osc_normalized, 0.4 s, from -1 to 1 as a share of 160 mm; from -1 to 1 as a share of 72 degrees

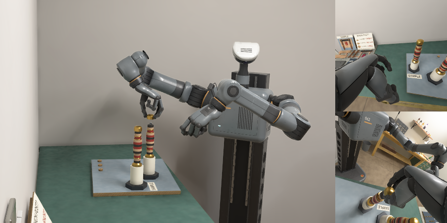R 517 -258 289, 0 -1 -100, -30 95 0, 25, tips 17 25 124, 25 66 125, 6 66 125, -13 42 56. L 634 -22 258, -28 -33 -90, -89 44 11, 25, tips 18 -18 108, 26 -74 109, 6 -44 75, -13 -40 66. Camera 2174 549 648, -90 -40 -18, -41 91 4

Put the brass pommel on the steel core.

[0.008, 0.003, -0.024, 0.000, 0.000, 0.000, 0.80, 0.000, 0.000, 0.000, 0.000, 0.000, 0.000, 0.000, 0.000, 0.000, 0.000, 0.000, 0.000, 0.000, -0.002, 0.000, 0.000, 0.000, 0.000, 0.49, 0.000, 0.000, 0.000, 0.000, 0.000, 0.000, 0.000, 0.000, 0.000, 0.000, 0.000, 0.000]
